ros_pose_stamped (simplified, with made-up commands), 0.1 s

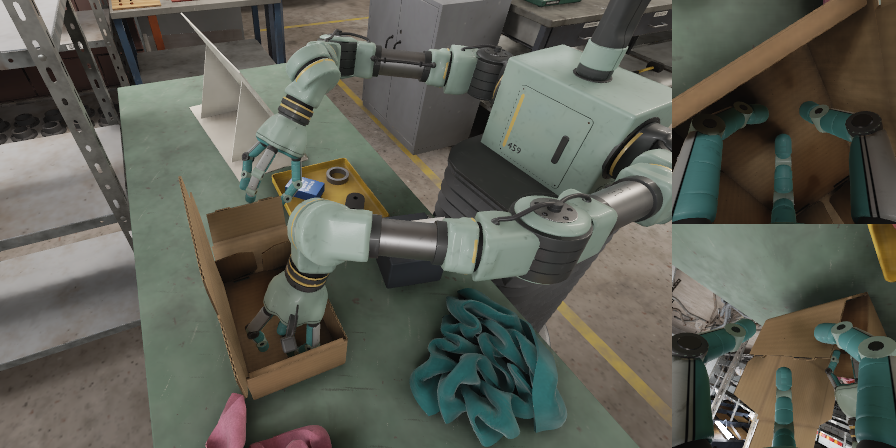R 656 -159 989, 60 19 -78, -28 96 2, 61, tips 0 -39 147, 31 24 146, -33 19 146. L 725 80 882, 33 -2 -95, 94 -7 33, 34, tips 0 26 147, 20 -14 146, -21 -13 146. Base. Camera 809 388 1460, -36 -61 -71, -87 49 3
right_pose: {position: {x: 0.6560, y: -0.1594, z: 0.9886}, orientation: {x: -0.133, y: 0.934, z: 0.056, w: 0.327}}
right_gripper: {position: 0.0614}
right_thumb: {thumb_x: 0.0000, thumb_y: -0.0388, thumb_z: 0.1469}
right_index: {index_x: 0.0312, index_y: 0.0237, index_z: 0.1462}
right_middle: {middle_x: -0.0331, middle_y: 0.0190, middle_z: 0.1463}
left_pose: {position: {x: 0.7247, y: 0.0804, z: 0.8816}, orientation: {x: 0.723, y: 0.671, z: 0.115, w: 0.118}}
left_gripper: {position: 0.0337}
left_thumb: {thumb_x: 0.0000, thumb_y: 0.0257, thumb_z: 0.1466}
left_index: {index_x: 0.0197, index_y: -0.0144, index_z: 0.1459}
left_middle: {middle_x: -0.0207, middle_y: -0.0130, middle_z: 0.1461}
base: {forward: 0.0000, left: 0.0000, turn_left: 0.000}

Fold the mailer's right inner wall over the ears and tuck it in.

right_pose: {position: {x: 0.6504, y: -0.2085, z: 0.9955}, orientation: {x: -0.075, y: 0.945, z: 0.047, w: 0.315}}
right_gripper: {position: 0.0607}
right_thumb: {thumb_x: 0.0000, thumb_y: -0.0387, thumb_z: 0.1469}
right_index: {index_x: 0.0313, index_y: 0.0211, index_z: 0.1463}
right_middle: {middle_x: -0.0329, middle_y: 0.0189, middle_z: 0.1463}
left_pose: {position: {x: 0.7212, y: 0.0763, z: 0.8612}, orientation: {x: 0.722, y: 0.673, z: 0.109, w: 0.114}}
left_gripper: {position: 0.0630}
left_thumb: {thumb_x: 0.0000, thumb_y: 0.0264, thumb_z: 0.1473}
left_index: {index_x: 0.0244, index_y: -0.0344, index_z: 0.1481}
left_middle: {middle_x: -0.0411, middle_y: -0.0300, middle_z: 0.1511}
